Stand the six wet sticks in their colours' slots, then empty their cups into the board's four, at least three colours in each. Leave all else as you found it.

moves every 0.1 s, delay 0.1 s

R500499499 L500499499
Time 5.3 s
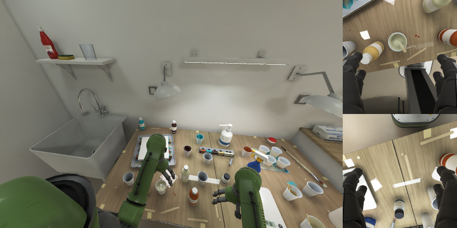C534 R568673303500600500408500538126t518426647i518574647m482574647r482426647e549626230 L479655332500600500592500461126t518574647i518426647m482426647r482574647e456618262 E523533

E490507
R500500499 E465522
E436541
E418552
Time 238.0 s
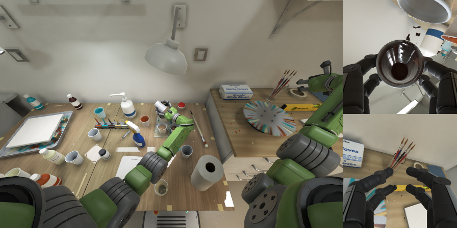C548 R669581376536550579588453490022t518481646i518519646m482519646r482481646e593581281 L476643395433513573434535433046t518531646i518469647m482472646r482528647e475621285 E500548

hold
hold
hold
hold
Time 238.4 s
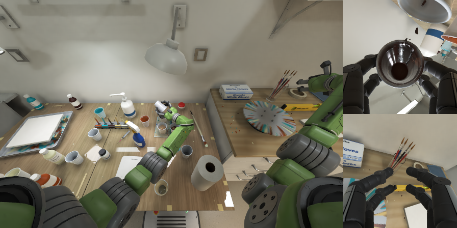C548 R669581376536550579588453490022t518481646i518519646m482519646r482481646e593581281 L476643395433513573434535433046t518531646i518469647m482472646r482528647e475621285 E500548

hold
hold
hold
hold
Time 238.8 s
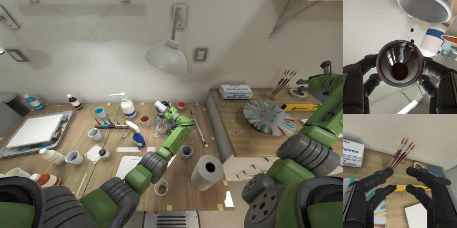C548 R669581376536550579588453490022t518481646i518519646m482519646r482481646e593581281 L476643395433513573434535433046t518531646i518469647m482472646r482528647e475621285 E500548

hold
hold
hold
hold
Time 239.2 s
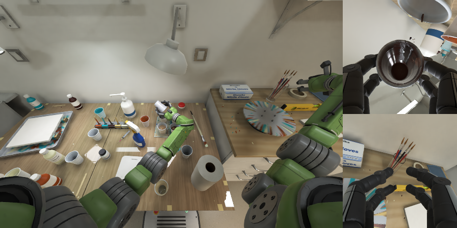C548 R669581376536550579588453490022t518481646i518519646m482519646r482481646e593581281 L476643395433513573434535433046t518531646i518469647m482472646r482528647e475621285 E500548

hold
hold
hold
hold
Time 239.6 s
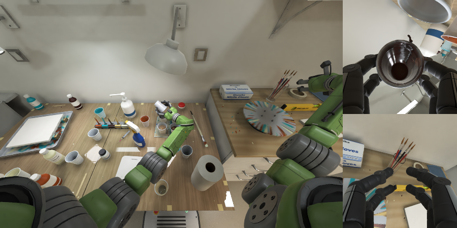C548 R669581376536550579588453490022t518481646i518519646m482519646r482481646e593581281 L476643395433513573434535433046t518531646i518469647m482472646r482528647e475621285 E500548

hold
hold
hold
hold
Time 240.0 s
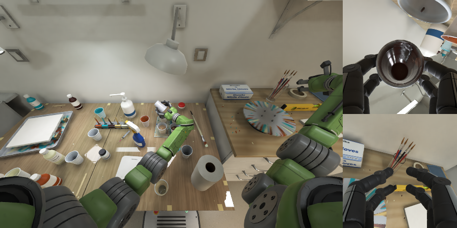C548 R669581376536550579588453490022t518481646i518519646m482519646r482481646e593581281 L476643395433513573434535433046t518531646i518469647m482472646r482528647e475621285 E500548

hold
hold
hold
hold
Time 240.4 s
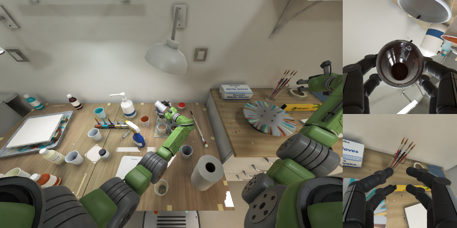C548 R669581376536550579588453490022t518481646i518519646m482519646r482481646e593581281 L476643395433513573434535433046t518531646i518469647m482472646r482528647e475621285 E500548

hold
hold
hold
hold
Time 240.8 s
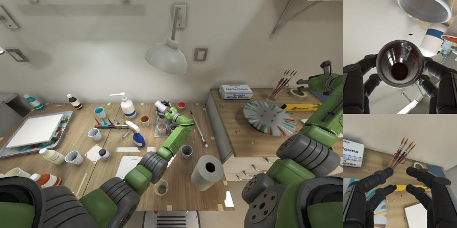C548 R669581376536550579588453490022t518481646i518519646m482519646r482481646e593581281 L476643395433513573434535433046t518531646i518469647m482472646r482528647e475621285 E500548

hold
hold
hold
hold
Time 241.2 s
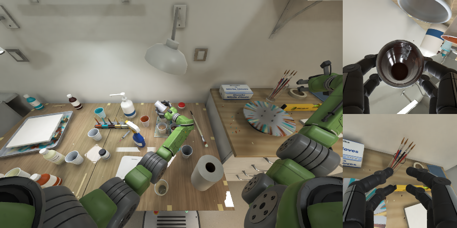C548 R669581376536550579588453490022t518481646i518519646m482519646r482481646e593581281 L476643395433513573434535433046t518531646i518469647m482472646r482528647e475621285 E500548

L495503501496500492500
L491507503491500483500
L488512505486500476500
L487515506483500472500
